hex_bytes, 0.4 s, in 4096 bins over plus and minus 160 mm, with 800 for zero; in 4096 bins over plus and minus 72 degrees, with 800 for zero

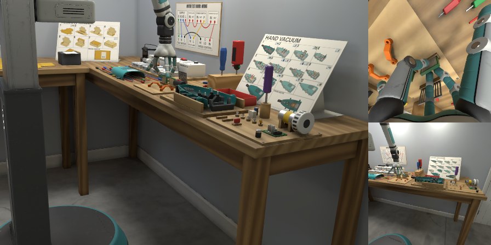R -83 278 1806, 0 100 0, 88 0 48, 18, tips 0 -17 146, 113 -37 129, 10 14 146, -10 14 146, -111 -36 131. Base. Camera 1179, 1 27 96, 100 -4 0

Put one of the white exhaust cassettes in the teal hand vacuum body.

800800800800800800F7780083E8018008008007D67D080381A7DC802800800800800800800
